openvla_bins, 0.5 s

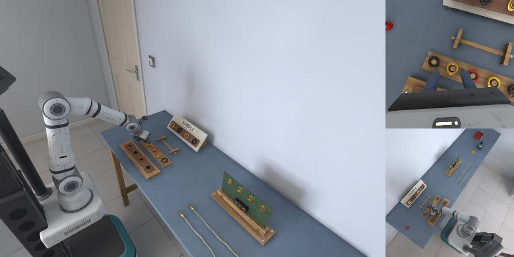R -298 77 1339, 19 49 85, 89 27 -36, 50. Base. Camera 883, 2 -83 -56

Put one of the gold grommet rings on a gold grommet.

133 129 135 128 129 128 117 128 128 128
